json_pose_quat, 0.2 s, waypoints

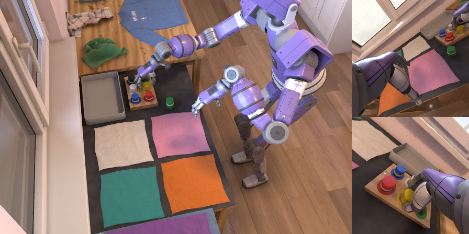R 630 -223 42, 0 0 -100, 100 0 0, 52, tips 15 13 125, 24 80 125, 7 81 125, -10 40 66. L 427 130 181, 0 0 -100, -100 0 0, 96, tips 15 12 123, 21 -106 124, 4 -106 125, -12 -107 122. Base. Camera 840 1077 1392, -17 -60 -78, -96 28 -1
{"right": {"position": [0.630, -0.223, 0.042], "rotation": [0.000, 0.707, 0.707, 0.000], "gripper": 0.052, "thumb": [0.015, 0.013, 0.125], "index": [0.024, 0.080, 0.125], "middle": [0.007, 0.081, 0.125], "ring": [-0.010, 0.040, 0.066]}, "left": {"position": [0.427, 0.130, 0.181], "rotation": [0.000, 0.707, -0.707, 0.000], "gripper": 0.096, "thumb": [0.015, 0.012, 0.123], "index": [0.021, -0.106, 0.124], "middle": [0.004, -0.106, 0.125], "ring": [-0.012, -0.107, 0.122]}, "base": [0.000, 0.000, 0.000]}

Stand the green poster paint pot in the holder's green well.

{"right": {"position": [0.629, -0.222, 0.065], "middle": [0.006, 0.081, 0.125], "ring": [-0.010, 0.040, 0.065]}}
